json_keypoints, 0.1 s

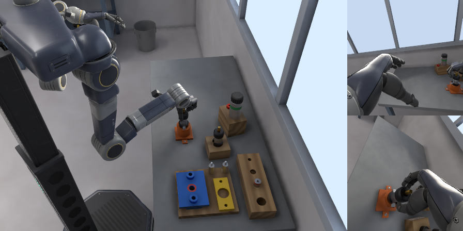R 446 -171 133, 0 0 -100, 88 48 0, 47, tips 15 16 124, 24 78 125, 6 78 125, -10 40 66, -21 39 59. L 402 231 381, 21 -61 -76, -87 23 -43, 96, tips 15 12 123, 21 -106 124, 4 -106 125, -13 -107 122, -28 -104 102. Base. Camera -222 -862 1085, 47 53 -71, 73 -68 -3
{"right": {"points": [445.7, -170.8, 252.9, 416.4, -187.2, 132.9, 475.3, -154.8, 132.9], "thumb": [14.7, 15.5, 124.3], "index": [24.0, 77.6, 125.3], "middle": [5.8, 77.9, 125.3], "ring": [-9.8, 40.4, 66.1], "little": [-21.0, 38.8, 59.5]}, "left": {"points": [376.9, 304.6, 472.6, 351.6, 244.4, 356.5, 452.9, 217.6, 406.1], "thumb": [15.0, 12.0, 123.1], "index": [21.1, -105.6, 124.2], "middle": [4.0, -106.2, 125.3], "ring": [-12.6, -106.9, 121.5], "little": [-28.2, -104.4, 102.2]}, "base": [0.0, 0.0, 0.000]}

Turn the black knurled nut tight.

{"right": {"points": [446.4, -170.7, 252.9, 426.6, -198.1, 133.0, 466.1, -143.9, 132.9], "thumb": [14.6, 15.8, 124.3], "index": [23.9, 77.5, 125.2], "middle": [5.8, 78.2, 125.3], "ring": [-9.8, 40.4, 66.2], "little": [-20.8, 38.8, 59.6]}, "left": {"points": [376.9, 304.6, 472.6, 351.6, 244.3, 356.4, 453.0, 217.6, 406.1]}, "base": [0.1, 0.0, 0.000]}
